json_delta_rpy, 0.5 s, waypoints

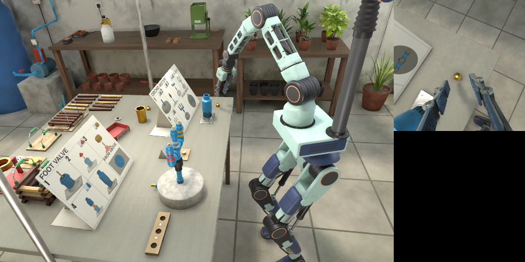R 257 -562 112, 14 -32 -94, -91 -41 0, 47. Base. Camera 592 1016 915, -9 -82 -56, -99 15 -6

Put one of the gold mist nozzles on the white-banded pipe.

{"arm": {"position": {"x": 3.6, "y": -0.6, "z": -42.7}, "rotation": {"roll": 0.4, "pitch": 0.0, "yaw": -2.7}}}
